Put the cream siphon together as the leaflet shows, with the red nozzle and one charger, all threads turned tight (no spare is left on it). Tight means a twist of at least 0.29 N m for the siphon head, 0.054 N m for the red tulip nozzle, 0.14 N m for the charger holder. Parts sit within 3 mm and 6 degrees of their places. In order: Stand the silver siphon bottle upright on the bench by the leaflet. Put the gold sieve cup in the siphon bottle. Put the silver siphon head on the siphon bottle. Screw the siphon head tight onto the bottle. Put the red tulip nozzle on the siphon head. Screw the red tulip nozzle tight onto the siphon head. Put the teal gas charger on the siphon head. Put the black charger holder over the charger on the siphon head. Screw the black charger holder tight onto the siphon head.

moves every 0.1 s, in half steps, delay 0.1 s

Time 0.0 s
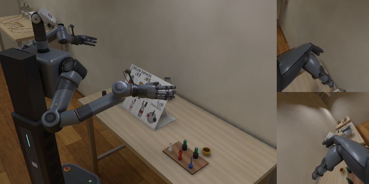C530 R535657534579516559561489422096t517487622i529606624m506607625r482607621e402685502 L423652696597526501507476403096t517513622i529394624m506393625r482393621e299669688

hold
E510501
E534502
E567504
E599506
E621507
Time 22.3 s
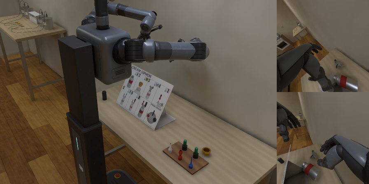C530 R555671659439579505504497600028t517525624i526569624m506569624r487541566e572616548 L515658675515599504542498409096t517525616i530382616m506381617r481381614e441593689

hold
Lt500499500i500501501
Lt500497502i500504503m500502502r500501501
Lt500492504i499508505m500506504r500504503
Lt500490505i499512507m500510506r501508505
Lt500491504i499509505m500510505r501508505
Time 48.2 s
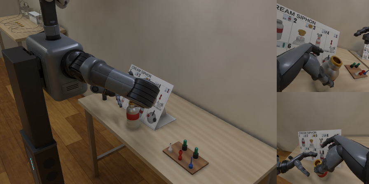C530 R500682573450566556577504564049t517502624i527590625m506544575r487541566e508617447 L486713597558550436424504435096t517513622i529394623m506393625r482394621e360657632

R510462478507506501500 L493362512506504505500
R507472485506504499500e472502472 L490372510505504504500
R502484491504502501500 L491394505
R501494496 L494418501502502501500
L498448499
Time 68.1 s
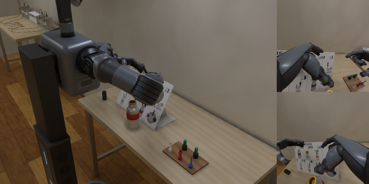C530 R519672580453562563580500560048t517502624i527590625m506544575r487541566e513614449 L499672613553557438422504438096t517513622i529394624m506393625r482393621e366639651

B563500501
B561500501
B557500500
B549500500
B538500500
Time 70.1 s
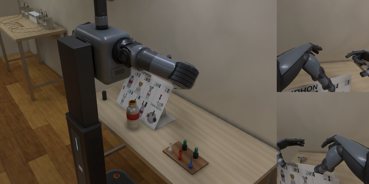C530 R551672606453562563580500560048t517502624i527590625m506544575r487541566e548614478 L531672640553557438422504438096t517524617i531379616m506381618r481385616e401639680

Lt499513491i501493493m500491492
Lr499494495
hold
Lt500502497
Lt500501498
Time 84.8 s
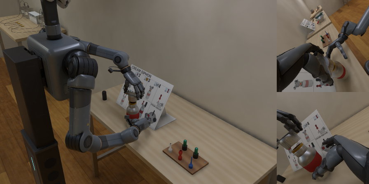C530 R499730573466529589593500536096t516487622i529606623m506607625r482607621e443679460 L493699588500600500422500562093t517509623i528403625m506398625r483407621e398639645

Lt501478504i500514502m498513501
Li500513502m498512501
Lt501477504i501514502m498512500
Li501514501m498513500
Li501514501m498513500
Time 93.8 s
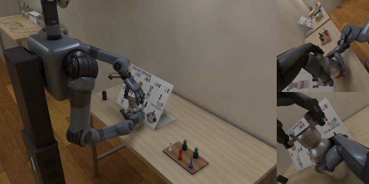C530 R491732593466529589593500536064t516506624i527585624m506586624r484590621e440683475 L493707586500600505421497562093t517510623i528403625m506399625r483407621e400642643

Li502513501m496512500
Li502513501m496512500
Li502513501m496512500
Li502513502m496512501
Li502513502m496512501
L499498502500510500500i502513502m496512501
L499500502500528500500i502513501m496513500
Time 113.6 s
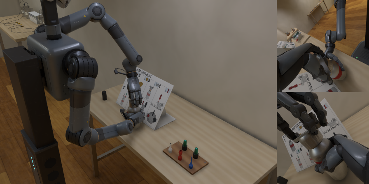C530 R491732592467529590594500535064t517506623i527586625m506586624r484590621e439683475 L493707588500600503470497595086t516507624i527414626m506396624r483409621e444584613

Ri501484499m499492499r499493499 L505504494497504500500t498488502i502500500m499509501r500501500
Ri501484500m499492499r499493499 L506506489496508499500t499500500m500500501r500499500
Ri501485500m499492499r499493500 L506508489496510499500t500501500i500499500m500499500e509514492
Ri501485500m499492499r499492500 L505506491t499500500i500498500m500497500r500497500e510510488
Ri501484500m499492499r499492500 L505490494t498497501i500497500m500496499r500497500e503494490
Ri501484500m499492499r499492500 L504468495t497497501i500496500m500496499r500496500e495476493
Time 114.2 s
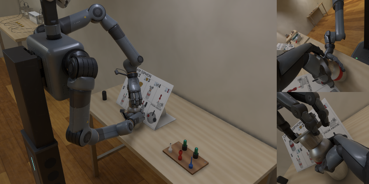C530 R491732592466529590594500535063t516506623i527585624m506586624r484590620e439683475 L493708587500600501473499596094t518515621i527414625m506395625r483407621e446585612

Ri501484500m499492499r499493500 L503450497t498502498i501488500m500492496r499487500e488460493
Rt500527498i501485500m499492499r499492500 L501440498t499510494i502476494m500487493r498480496e484452492
Ri501485499m499492499r499492500 L498452499t500515493i503475491m500488492r498484495e487464494
Rt501527498i501485499m499492499r499492500 L500478500t501509495m500492494r499489494e494484498
Ri501485500m499492499r499492500 L500496500t501503499i501491495m500498498r499493496e501500498
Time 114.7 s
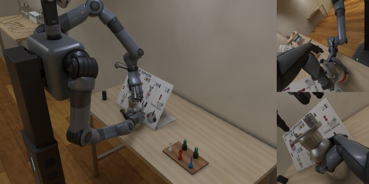C530 R491732593466529589593500536063t515506623i527585625m506586624r484590620e440683475 L494696586500600501474499597096t516522617i529391621m506382618r482388618e443576610

Rt502527498i501486500m499492499r499492500 Lm500501501e501502498
Ri501486500m499492499r499492500 Lm500502502
Rt502525499i500486500m499492499r499493500 Lr500499499
Rt501512500i501493500m499496499r499497500
Rt499500500i500500501m500500501r500501500
Rt500499500i500501500m500501500
Rt500499500i500501500m500502500r500502500
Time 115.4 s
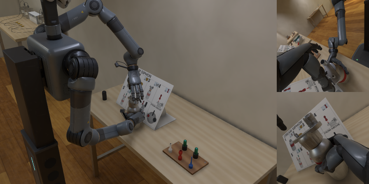C530 R491732593466529589593500536067t515504623i527587625m506587624r483591620e440683475 L494696586500600501474499597096t517525616i530382616m506381617r481381614e442576609

Rt500499501i500501500m500502500r500502500
Rt500498500i500502500m500503500r500503500
R505494481t501492500i501510500m500509500r499508500
R518486453t501487499i502517499m500514500r499512500
R527468429t501486498m500516500r499509501
R530446423t501492498r500505501
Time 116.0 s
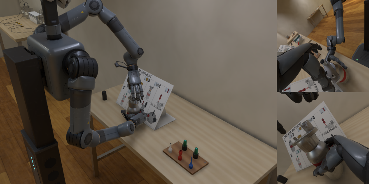C530 R494730586466530589593500536093t516491623i529603624m506599625r482602621e441682471 L493696587500600501474499597096t517525616i530382616m506381617r481381614e442576609

R525434432t501498499r500503500
R518438453
R510458475
R502482491
R500496500501500498500
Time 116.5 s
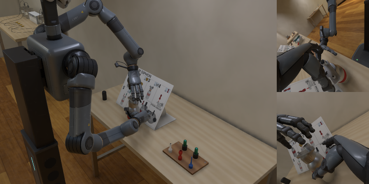C530 R499717573466530589593500536096t517487621i529605624m506607624r482607621e445675453 L494696586500600501474499597096t517525616i530382616m506381617r481381614e442576610

hold
hold
hold
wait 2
Rr501492502
Rr503468498
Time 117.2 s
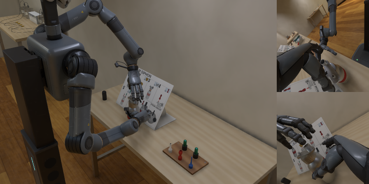C530 R499717573466529589593499536096t517487621i529605624m506607624r482607621e445675453 L494696586500600501474499597096t517525616i530382616m506381617r481381614e442576609

Rr505441475
Rr504444450
Rr502468453
Rr500491472
hold
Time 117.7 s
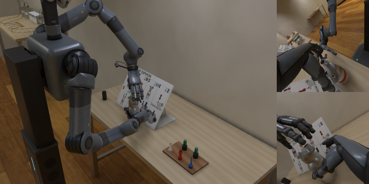C530 R499717573466529589593499536096t517487621i529605624m506607624r487540574e445675453 L494696586500600501474499597096t517525616i530382616m506381617r481381614e442576609

Rr500500495
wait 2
Rr500500499 Li500501500
Lt500498501i500503502m500502501r500501501
Lt500493504i499507505m500506504r500504503
Lt500490505i499510507m500510506r501508505
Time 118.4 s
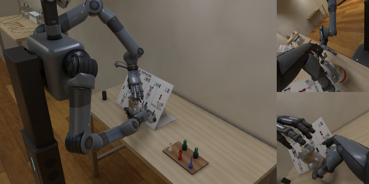C530 R499717573466529589593499536096t517487621i529605624m506607624r487540567e445675453 L494696586500600501474499597096t517525616i530383617m506381618r481381614e442576609

Lt500490504i499510505m500510505r501509505
Li499506503m500507504r501508505
Lt500497501m500503502
hold
hold
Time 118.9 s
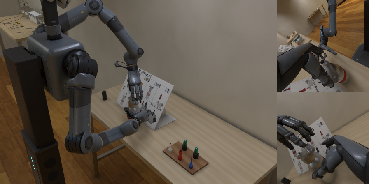C530 R499717573466529589593499536096t517487621i529605624m506607624r487540567e445675453 L494696586500600501474499597096t517513621i529395624m506392625r482392621e442576609

hold
hold
R509498495496488499500t500512502i500496501m500495500 L497496503499482502500
R521498487491472495500t500517502i499490501m500489500 L495492506496464505500
R539500478486456491500t500518501i499489500m500487500 L493490512496450507500
R552506468482440488500t500514500i499491499m500488500e679428484 L489492520496440507500
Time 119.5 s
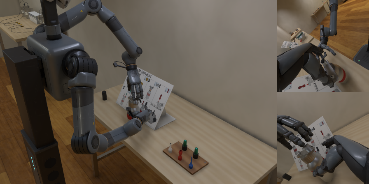C530 R500717571458533585590499545088t517496623i528600625m506602624r487540567e456672449 L493695587499600500462500592096t517513622i529395624m506393625r482393621e441574611

R563508461478428482500t500513500i499492499m500488500 L486494527494430508500
R564510457476422475500i499489500m500488500 L480498533490424510500
R565506455479420469500i499487500m500488500 L475502539485422511500
R562506453481420463500t500507500i500499500m500499500 L473506542481422510500
R559506450486422460500t501515498i500497500m500497499r500500497 L470512545477424509500
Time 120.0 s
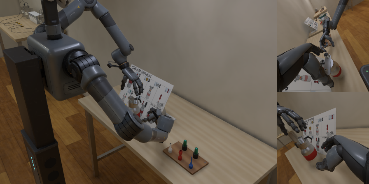C530 R515720559427557538545499589052t517514623i527583625m506583624r487540567e498653454 L488694594494599489413500550096t517513622i529395624m506393625r482393621e431570621

R559504445492422457500t499500500i500497500m500497500r500500499 L469518550471426507500
R560502440499422455500t500505499i499492499m500493499r500500499 L468528551462430502500
R558502436504424451500t499492501i500497500m500497501r500500502 L468542554456436497500
R563502427511426449500 L472558550448444491500
R567502418518428450500t500494501r500500501 L478570539443452484500
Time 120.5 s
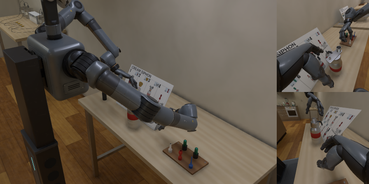C530 R532722542448585488477499597039t517521623i526576624m506577624r487540566e512644468 L481700605506591458401500485096t517513622i529395624m506393625r482393621e404590647

R572502409524434455500 L490582518438460478500
R575502403527440460500 L504590498436466471500e492642494
R571508408524452468500 L514586480441474467500
R558514423522464477500 L520576470450480469500
R540524445516474484500 L521562465462488477500
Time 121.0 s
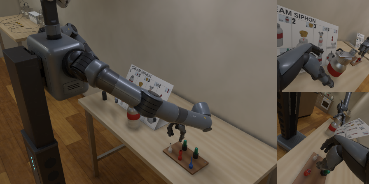C530 R552723518491599491428500570046t517516624i526578625m506578625r487540567e513638465 L481720607541552425412500452096t517513622i529395624m506393625r482393621e394626650

R524530465510484490500 L518546468476492482500
R510522485505492494500 L512524479488496490500
L503508490495498496500
L503498497
hold
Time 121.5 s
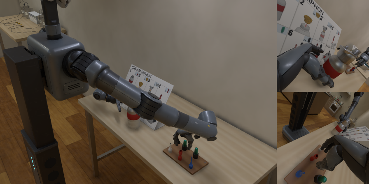C530 R559728510501600500419500559046t517516624i526578625m506578625r487540567e513640465 L484729601551530419416500446096t517513622i529395624m506393625r482393621e398644642

hold
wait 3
R500500500
hold
hold
hold
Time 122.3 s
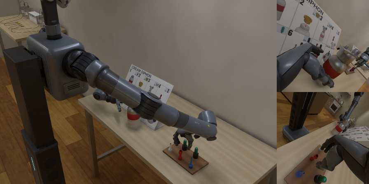C530 R559728510501600500420501559046t517516624i526578625m506578625r487540567e513640465 L485729601551530420416500446096t517513622i529395624m506393625r482393621e398644642

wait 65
R492514501t500505500i500497500m500496500 L513502477t500498501i500501501m500502500r500502500
R484528500t500506500i500495500m500494500 L527506455
R484536500t500506500 L534508443
R493538499t500505500i500495500m500495500 L536510444
R496534499t500504499i500498500m500498499 L532510449
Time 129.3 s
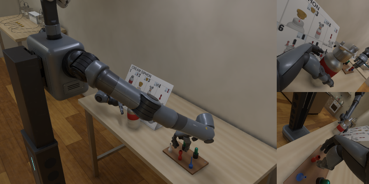C530 R557733510501600500419501559036t517521624i526574625m506573625r487540567e512642466 L489730593551530419416500446096t517511622i529396624m506394625r482395621e400648640

R499526502t501512497i500494499m500494498r500500498 L526510459
R499514502t500502500i500499500m500498500r500500499 L515506476
Rt500506499i500496499m500496499r500500498 L505502491
Rt499494501i500501500m500502501r500500501
hold
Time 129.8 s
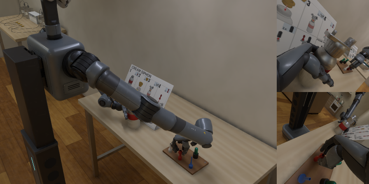C530 R556739510501600500419500559024t517528623i526569624m506568624r487540565e511646469 L495732584551530420416500446096t517511623i529396624m506395625r482395621e403652635

Rt500495501i500502501m500503501
hold
Rt500502500i500499500m500497500 Lt500498501i500503501m500502500r500502500
R499502502t500508500i499493500m500491500 L497498500t500493501m500508500r501507500
Rt500511500i499488500m500489500 Lt500488501m500512500r501511500
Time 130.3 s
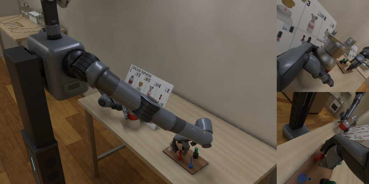C530 R556739510501600500419501559028t517525623i526569625m506568625r487540566e511646469 L495732584551530420416500446096t517510623i529397624m506396625r482396621e403652635

R499502502t500504499i500498499m500499499 L497498500t500488501m500512500r501511500
Rt501500500i500499500m500498500 Lt500501501m500512500r501511500
Rt500503499i500497499m500498499 Lm500507500r500499500
Rt501508498i499493499m500494499r500500498 Lt500495503i499506502m500499500r500500499
Rt501513496i499492498m500493497r500500497 Lt500490503i500507502m500497500r500500499
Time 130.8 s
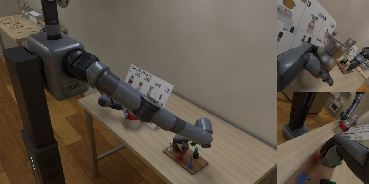C530 R556739511501600500419501559015t517530623i525562625m506561624r487540566e511646469 L495732584551530420416501446088t517508623i529398625m506410625r483405621e403652636

Rt501513496 Lt500487503i499508502m500500499r500502500
Rm500495498r500500497 Lr500503501
Rr500500497 Li500507501r500503501
R500496500 Lm500501500
R499478502500498500500r500500497 Lr500502500
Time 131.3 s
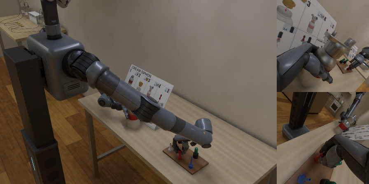C530 R556739511501600500419501559012t517532623i525562624m506560624r487540562e511646469 L495732584551530419416500446081t517503625i528403626m506409624r483406621e403652636

R501458506500492500500 Li500503501m500502501
R503440528500472500500
R505430553499452502500t502512497r500501498
R504430581497432500500
R501434597497416500500
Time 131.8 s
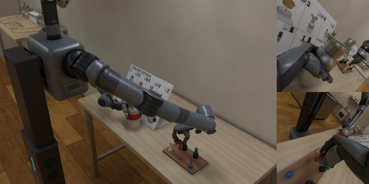C530 R557726518501600500407501537012t517532623i525562624m506560624r487541559e515640471 L495732584551530420416500446081t517503625i528402626m506409625r483406621e403652636

R495442600497410500500r500501499
R489450595497408500500
R480454590498408499500
R477458585498410499500
R473462579498410499500
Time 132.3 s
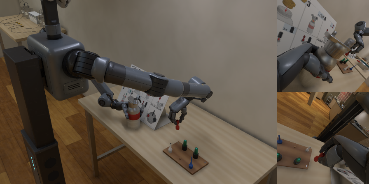C530 R554711543502600499410501457012t517532623i525562624m506560624r487542557e522634496 L495732584551530420416500446081t517503625i528402626m506409625r483406621e403652636

R470464577498410499500
R464466574500408500500
R461466572500410500500
R455468567498410499500
R451470566501410498500
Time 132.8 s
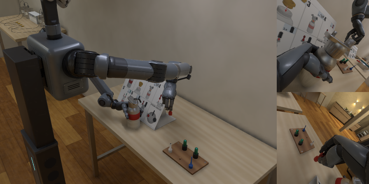C530 R546702563502600500473501404012t517532623i525562624m506560624r487542557e522625512 L495732584551530420416500446081t517503625i528402626m506409625r483406621e403652636

R446470562500410500500
R442470558500412500500
R434472557500410500500
R429474555500410500500
R421474552500410500500
